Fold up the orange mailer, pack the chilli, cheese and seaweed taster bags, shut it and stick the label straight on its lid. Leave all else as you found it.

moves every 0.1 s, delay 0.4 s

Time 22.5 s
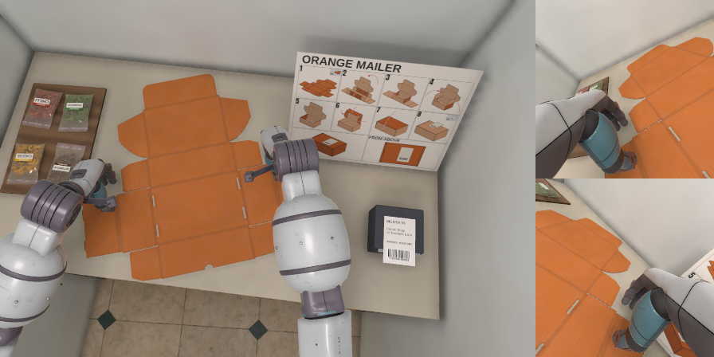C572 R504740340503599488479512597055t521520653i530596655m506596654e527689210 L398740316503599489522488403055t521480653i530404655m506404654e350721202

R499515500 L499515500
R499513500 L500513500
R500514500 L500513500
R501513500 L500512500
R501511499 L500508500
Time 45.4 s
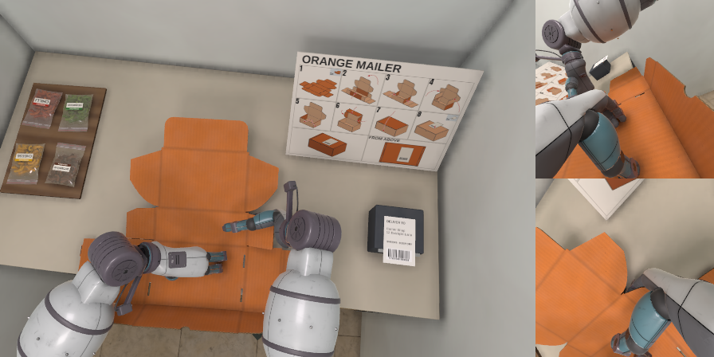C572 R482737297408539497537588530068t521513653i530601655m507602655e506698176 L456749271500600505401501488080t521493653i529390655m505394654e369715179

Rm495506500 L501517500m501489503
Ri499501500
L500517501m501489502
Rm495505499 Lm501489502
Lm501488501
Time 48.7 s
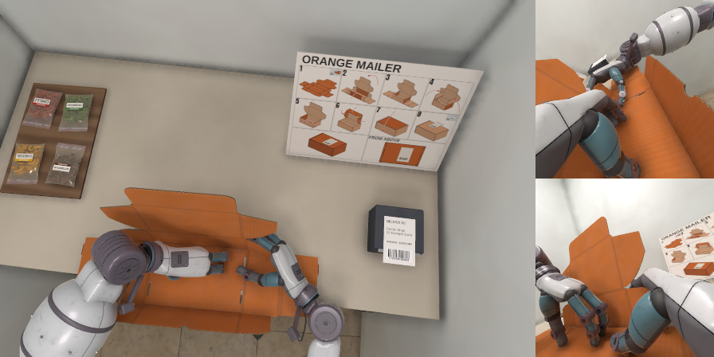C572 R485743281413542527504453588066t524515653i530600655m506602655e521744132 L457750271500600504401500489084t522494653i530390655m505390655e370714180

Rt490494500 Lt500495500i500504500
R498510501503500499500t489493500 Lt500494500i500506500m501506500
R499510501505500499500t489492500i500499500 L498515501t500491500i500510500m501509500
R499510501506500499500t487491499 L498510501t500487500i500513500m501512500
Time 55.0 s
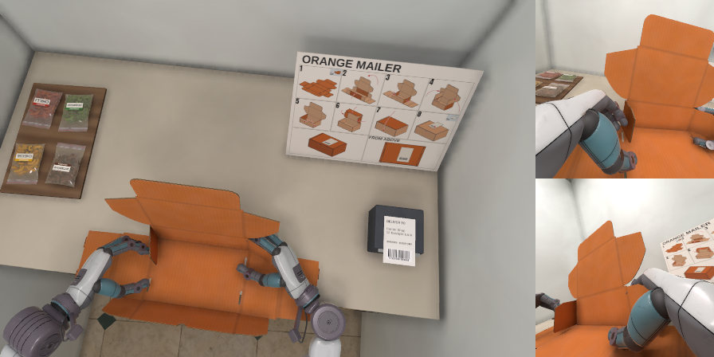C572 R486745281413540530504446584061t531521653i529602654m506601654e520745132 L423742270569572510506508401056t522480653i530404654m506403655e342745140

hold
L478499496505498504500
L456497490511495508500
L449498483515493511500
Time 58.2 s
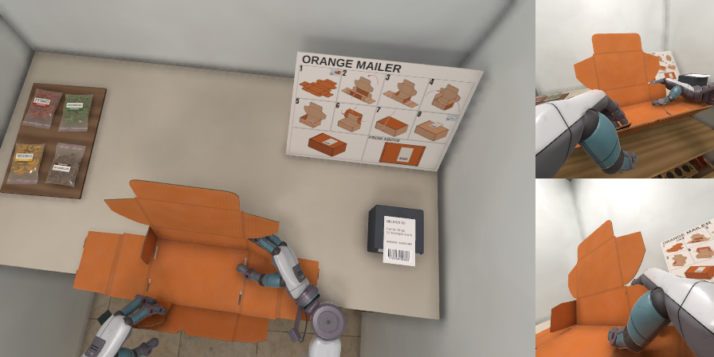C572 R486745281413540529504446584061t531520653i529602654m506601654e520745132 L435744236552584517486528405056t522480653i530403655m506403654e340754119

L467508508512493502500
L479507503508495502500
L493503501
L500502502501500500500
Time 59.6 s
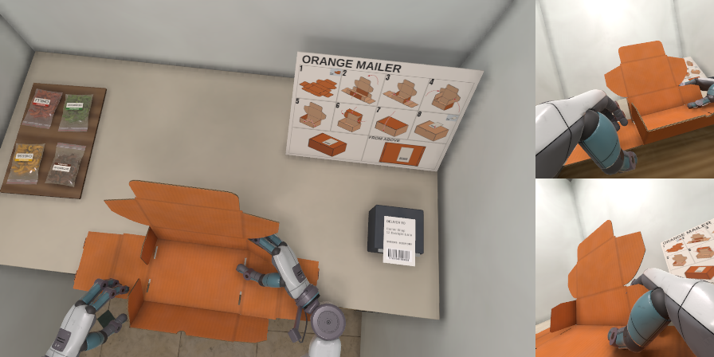C572 R486745281413540529504446584061t531520653i529602654m506601654e520745132 L413745248545579542495549413056t522480653i530403654m506404654e334754110

R499508499501500497500t492510499i500488499m500494499 L481495482519495493500
R499508499t492522497i500480498m500490499 L481503477523494491500
R499507500502500497500t492523496i500481498m500491499 L486513481523495491500
R499506501t495519496i500480497m500488499 L496532487522495491500
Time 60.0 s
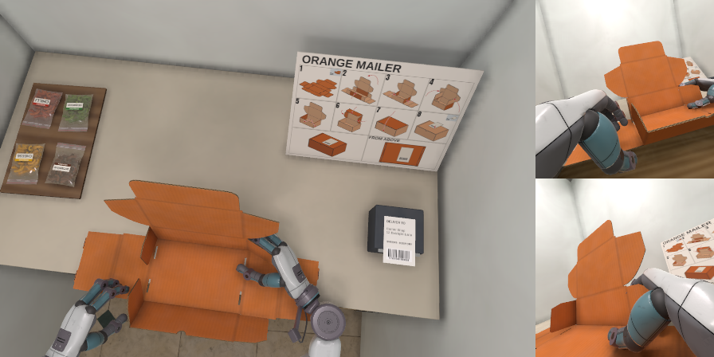C572 R486745281413540529504447584061t531520653i529602654m506601654e520745132 L413744248545578543495550414056t522480653i530403654m506404654e334754110

R499505500501500498500t498507499i500488498m500489499 L504548492521495492500
Rt498496502i500494500m500492500 L510556494518495493500
Rt497492503i500498501m500496501 L513556495516496493500
Rt497491503m500498501 L514556496516496493500
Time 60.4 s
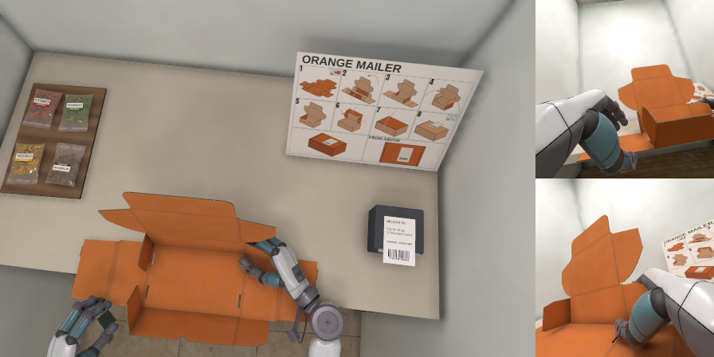C572 R486747281414543529502446584026t525542650i529585653m506592653e520745132 L406745240549554569509575435056t522480653i530403654m506404654e339760086

Rt495490503m500498501 L515559500513497494500m500512499
Rt492487504 L514544514505499497500i499507500m500521498
Rt488484505 L512525530i499513500
Rt485481506i500501501 L512516541i499517500m500534498
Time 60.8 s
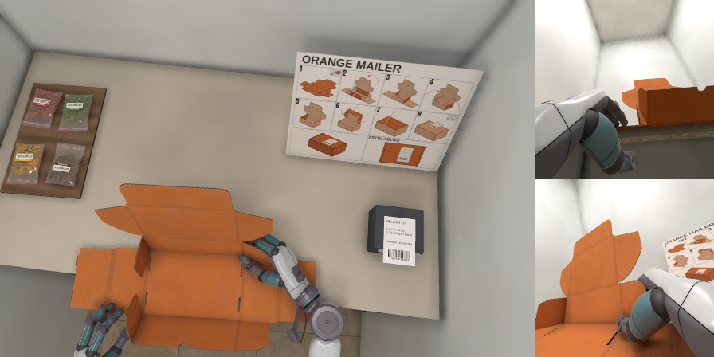C572 R486745281415543530502446584013t528548649i529580653m506582653e521745132 L410764238549525584522589460064t522480653i530401654m506389655e356765076

L512515547i499517500m499535497
Rt484478507 L509517539i498518500m498538496
Ri501501500 L507521529i498519500m496540496
Rm500501500 Li497520499m496542495
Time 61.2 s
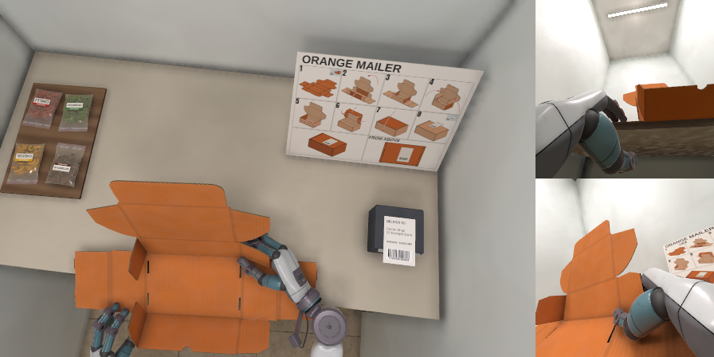C572 R487742278414542530502445583004t538555646i529578653m506580654e521744132 L412772241546509588527593476072t522480653i531395654m508381654e366767084

Li497521499m496545494
Li497520498m496546492
Li497520498m496548491
Li497519498m496546491
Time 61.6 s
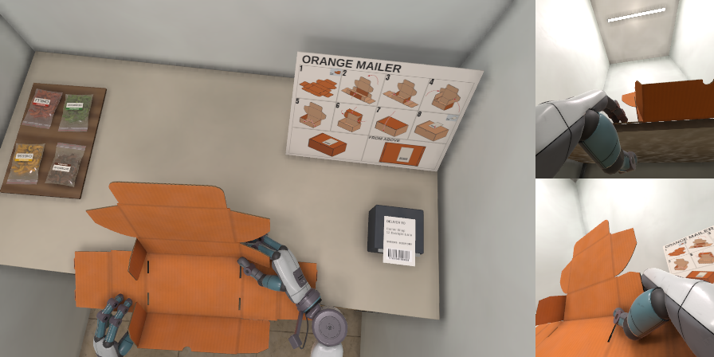C572 R487742278414542530502445583005t538555646i530580654m506580654e521745132 L414770246546505589527594480068t522480653i532398655m510385654e369767092

Li497519498
Lm497546490
hold
Li499518498m498546489
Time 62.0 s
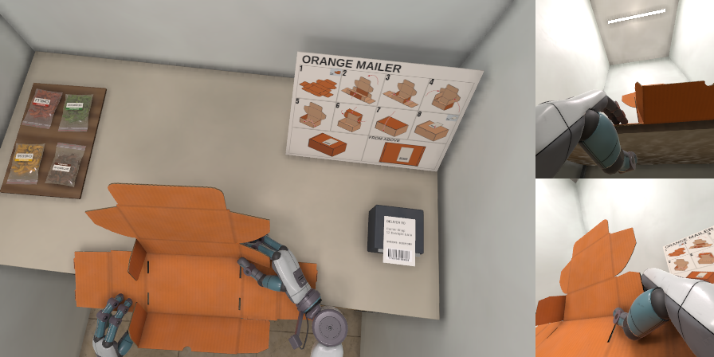C572 R487742278414541530502445583006t539555646i530580654m506581654e521745132 L414769246545505589527594481064t522480653i530402655m509389654e369767092

Lm498546489
hold
hold
Li500517498
Lm498546489
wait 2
Rt482478507 Li500516498
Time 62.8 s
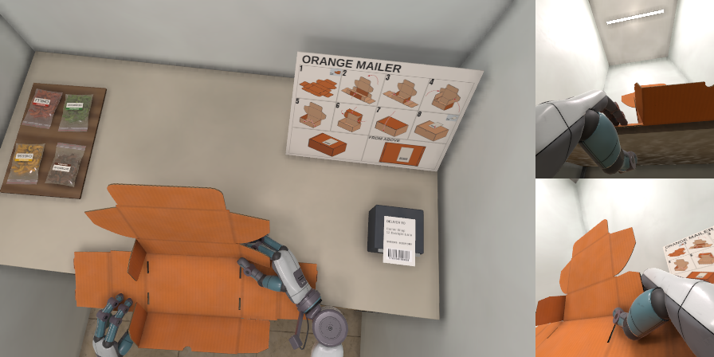C572 R487742278414541530502445583006t539555646i530580654m506581654e521745132 L414768246545505589526595482062t522480653i529405655m507391654e369767092

hold
Lm498546488
Li501515498
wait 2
R500511511499500500500 L500509509499500500500i500513498
Lm500545489
Li500508499
R499511503 L501519510i500503499
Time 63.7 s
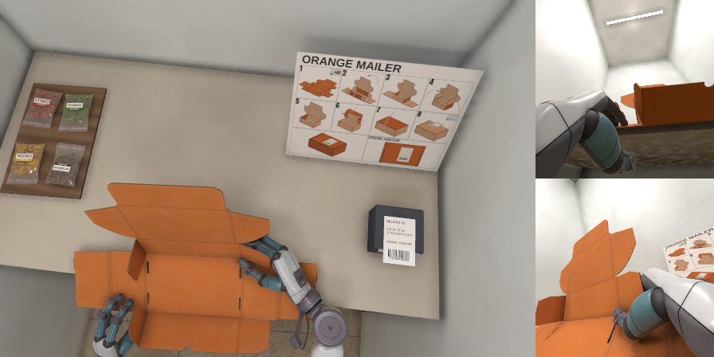C572 R487742278414541530502444583006t539554646i530580654m506581654e521745132 L414768247545505589526595482060t522480653i530406655m505391653e369767092

Li499500500m503535489
Li500497500
Rt488486504 Li500495501m503534490
L500517506i500494501m503534490
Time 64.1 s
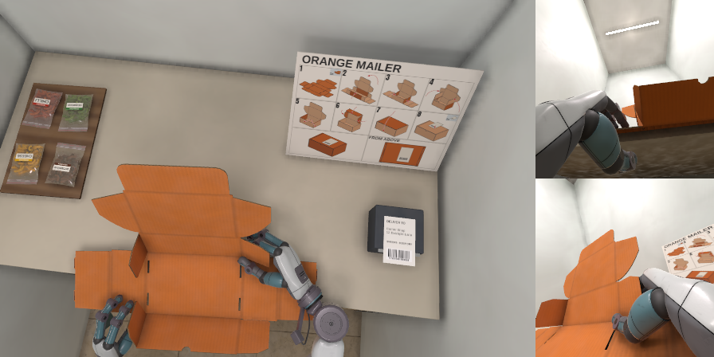C572 R487741280413540529503445583015t535545649i530580654m506581654e521745133 L414765247543499590524596490051t522480653i530414654m502401653e369767093

L499511500i500493501
L497506495i500494500
Rt488487503 L496503490m505533489
Rt488488503 L495500488i500498500
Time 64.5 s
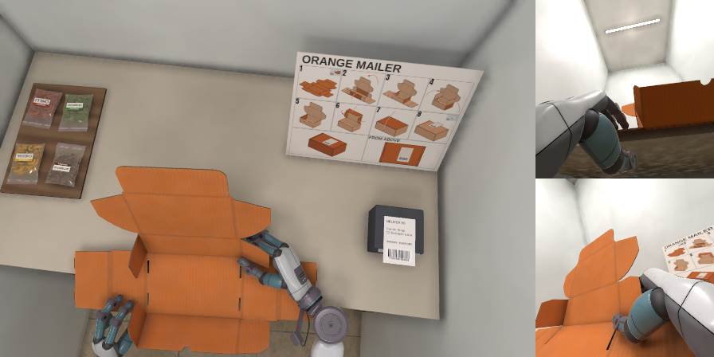C572 R487741280413540530503445583015t534545649i530580654m506581654e521745132 L414765247544500590524596489052t522480653i530412654m502402654e369767093

L496497491
L497495495m502520490
L496493497m502514493
L496492496m501510495
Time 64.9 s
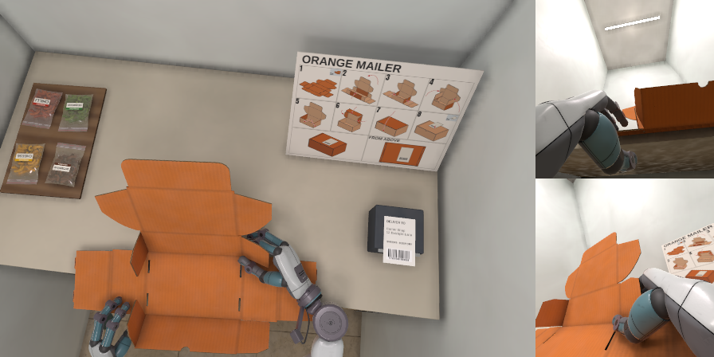C572 R487742281413540530503445584017t533543650i530581654m506581654e521745132 L413763244545503589524596485053t522480653i530405654m501408655e367767088

L495491494m501505497
R500504499500500499500 L495490493m500498500
L495489494m500489505
L496492495m500480508
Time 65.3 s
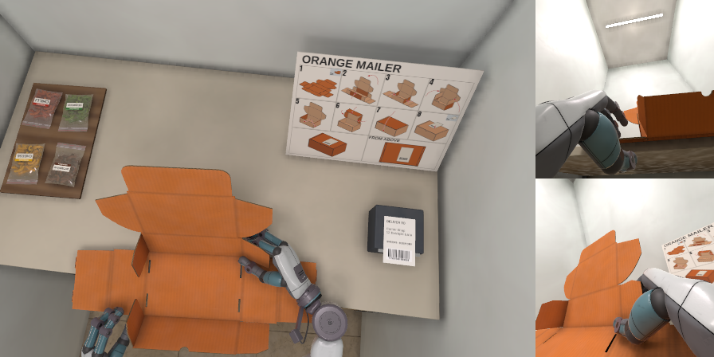C572 R487743281414541530503445584021t529540652i530581654m506581654e521745132 L412758241545504589525595483044t522480653i530404654m506426648e365767083

Lm500478507
hold
L500502500
L500502500
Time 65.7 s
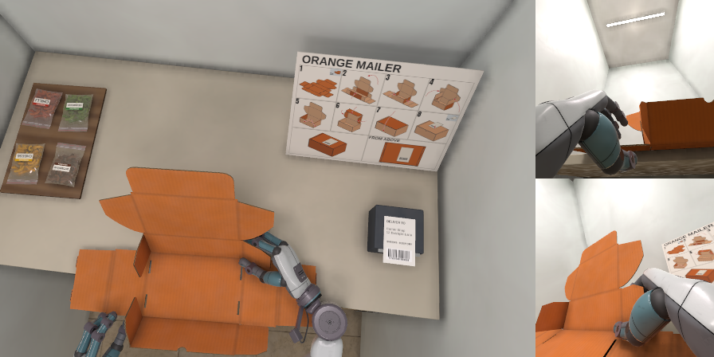C572 R487743281414541529503446584026t525534653i530581654m506581654e521745132 L410753239545505589526595482044t522480653i530404654m506426648e363767079

hold
hold
L500503498
L499504498
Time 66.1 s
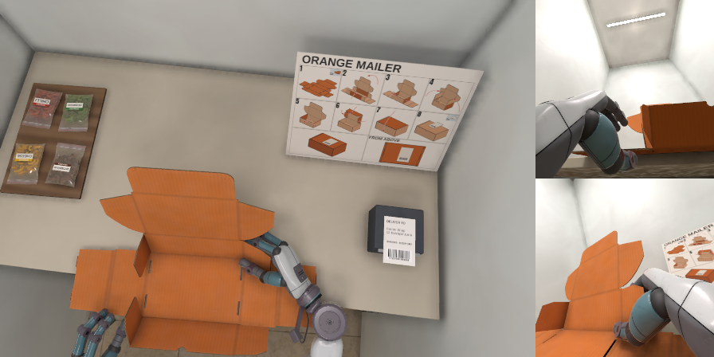C572 R487744281414541529503446584027t525534653i530581654m506581654e521745132 L409752238545505589526595481055t522480653i530404654m506405654e363767078

hold
L500502500
hold
L500500500499500500500
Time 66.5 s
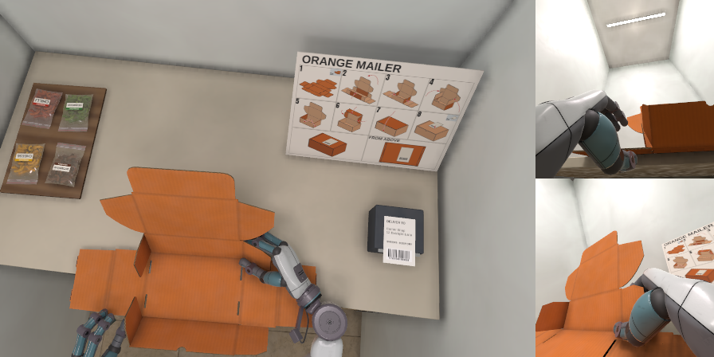C572 R487744281414541529503446584027t525534653i530581654m506581654e521745132 L409752238545505589526595481055t522480653i530404654m506404654e363767078

R500503503500500499500 L498491498492500503500t500504500i500496500m500496500
R500503507500500498500 L495479496483499507500t500508500i500493500m500492500
R500501508501500497500 L493471495478499509500t500510500i500490500m500490500
R501501508501500497500 L494470495477499509500t500510500i500490500m500490500
R501503509500500497500 L498470499478500511500
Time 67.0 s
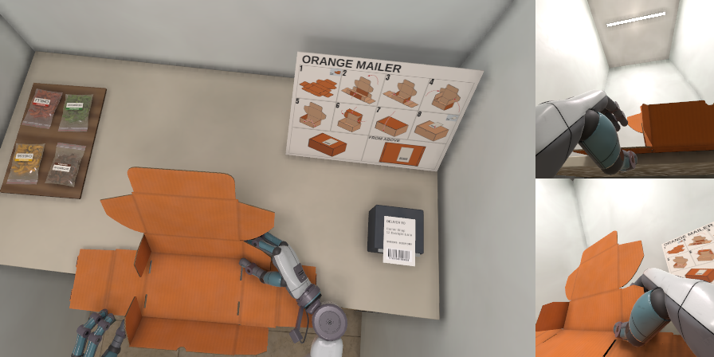C572 R487744281414541529503446584027t525534653i530581654m506581654e521745132 L409752238545507589525594479055t522480653i530404654m506404654e363767078

R501503510500500497500 L501469505479501513500
R501503507 L505468511481503515500
L509468515482505516500
L512467518484507517500
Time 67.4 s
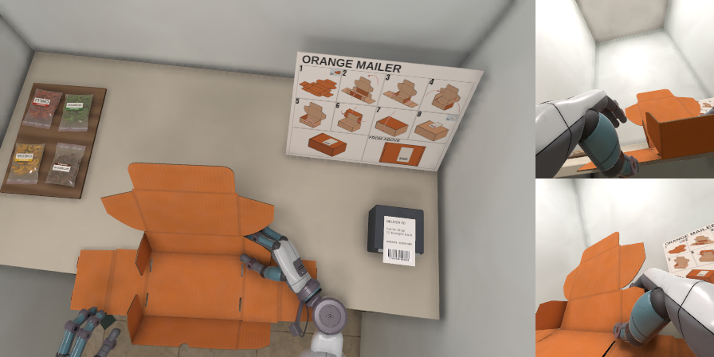C572 R487744284415544529501446584028t525532653i530581654m506581654e521742136 L407741236541541582514586450077t522491653i530393655m506393655e359766072

L515468520485508517500e475476583
R500501500 L517471522485509518500e489473583
L520474522486511517500e507473579
L523479521488514516500e510471572
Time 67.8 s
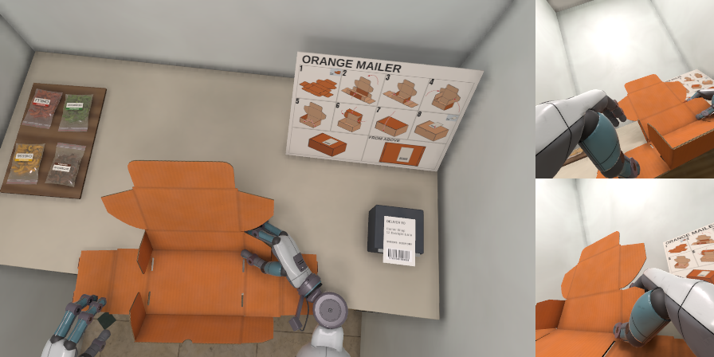C572 R487745287416546529500446584028t525532653i530581654m506581654e521740138 L409728241532570564493569428081t522493653i530391654m506391654e349763091

L526486520489516515500e505466566
L527491519490518513500e503464558
L529496518491520511500
L531502517492521509500
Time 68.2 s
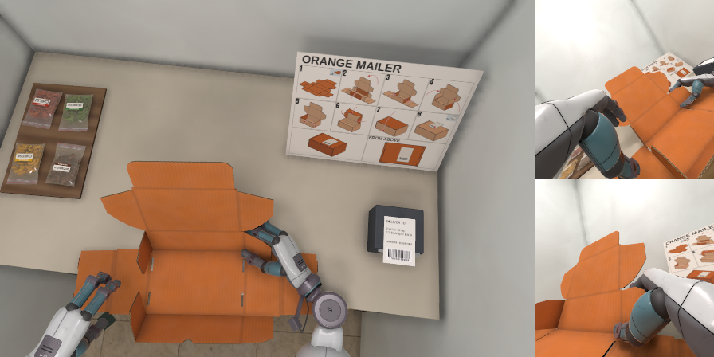C572 R487745287416546529500446584028t525532653i530581654m506581654e521740138 L416717249519588544466548419081t522493653i530391654m506391654e344752127

L532505517493522508500
L533508516493522507500
L534510516494522506500
L534514516494523506500
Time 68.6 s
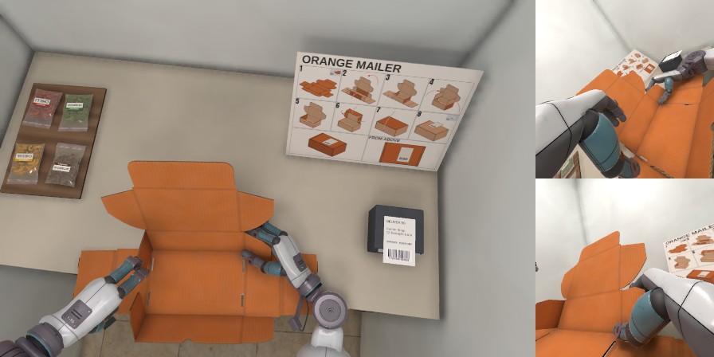C572 R487745287416546529500446584029t525532653i530581654m506581654e521740138 L428714257510596527436527428081t522493653i530391654m506391654e347737152

L532518515494522506500
L529528514494520505500
L524540512495518504500
L517549509497514503500
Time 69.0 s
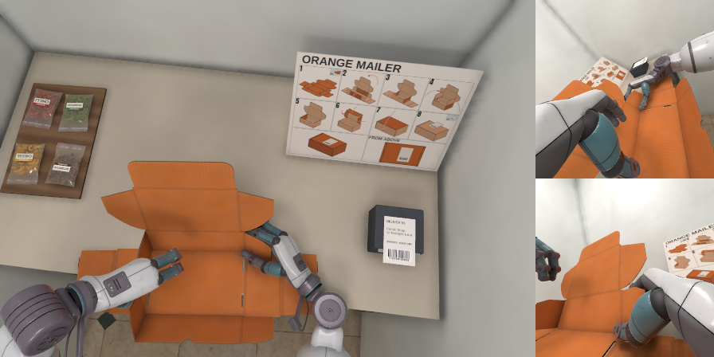C572 R487745287416546529500446584029t525532653i530581654m506581654e521740138 L442718263505599514413512452081t522493653i530391654m506391654e354725168

L512551507498510501500
L506535504499505500500
L502514501
hold
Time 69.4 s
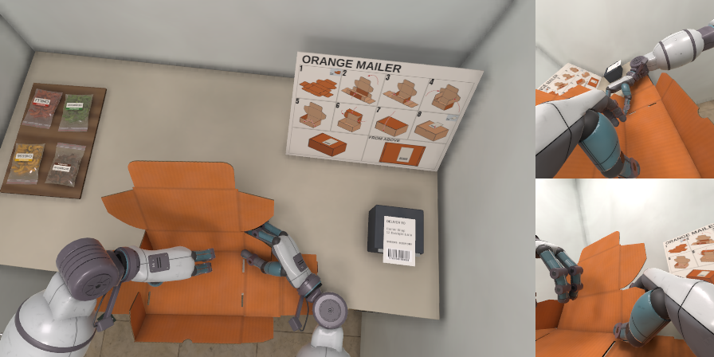C572 R487745287416546529500446584029t525532653i530581654m506581654e521740138 L453732269500600504402501479081t522493653i530391654m506391654e367716178

hold
L499500500500500500500
hold
R499501500
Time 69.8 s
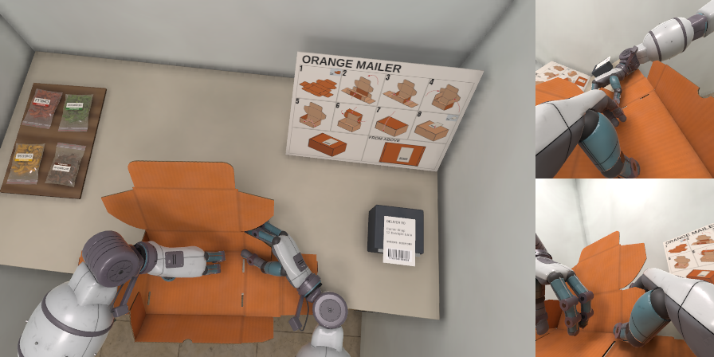C572 R487745287416546529500446584029t525532653i530581654m506581654e521740138 L455744270500600503401500486081t522493653i530391654m506391654e372717178

R499501499
hold
hold
L501505496
L501510493500499500500
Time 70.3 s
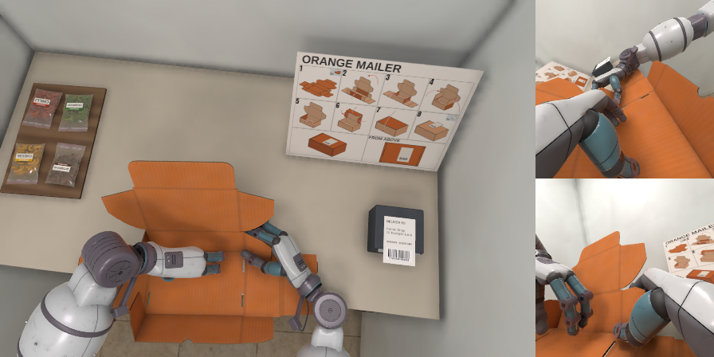C572 R487745287416546529500446584029t524532653i530581654m506581654e521740138 L455744270500600503401500486081t522493653i530391654m506391654e371717178

L501512492
L501511493501499499500
L501512496
L500513499
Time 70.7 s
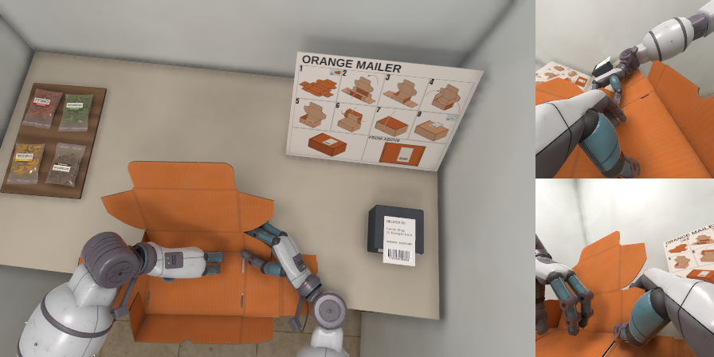C572 R487745286416546529500446584029t524532653i530581654m506581654e521740138 L455745269500600503401500486081t522493653i530391654m506391654e371718177

L499510500
L499510500499500500500
hold
hold
